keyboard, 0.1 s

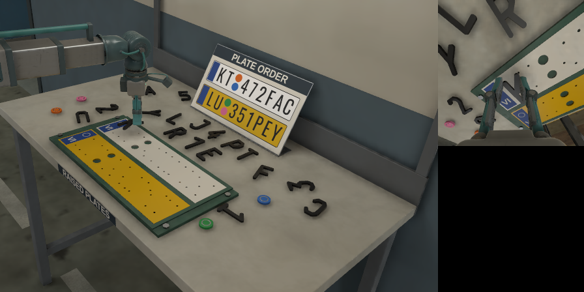R -204 658 1252, 1 100 0, 11 -1 -99, 32. Camera 710, 4 51 86, 100 -7 0

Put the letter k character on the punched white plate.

> a4 r1 w1 x32
